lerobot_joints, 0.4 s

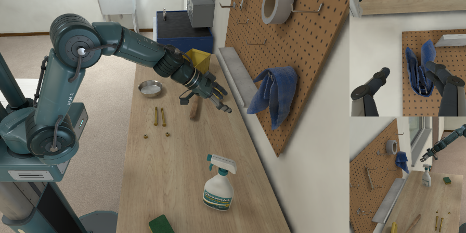R joints 32 -61 22 102 -66 20 -9, 639 100 408, 76 6 -64, -8 100 0, 61, tips 0 -38 122, 10 37 123, -10 37 123. Torso joints 911. Camera 492 -465 851, -1 75 -67, 100 1 -1
{"j1.pos": 32.1, "j2.pos": -61.3, "j3.pos": 22.1, "j4.pos": 102.0, "j5.pos": -66.3, "j6.pos": 20.4, "j7.pos": -8.9, "grip.pos": 57, "thumb_x.pos": 0.0, "thumb_y.pos": -38.2, "thumb_z.pos": 122.4, "index_x.pos": 9.7, "index_y.pos": 36.7, "index_z.pos": 123.1, "middle_x.pos": -9.7, "middle_y.pos": 36.9, "middle_z.pos": 123.2, "t1.pos": 910.9}

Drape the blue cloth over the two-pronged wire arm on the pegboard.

{"done": true}
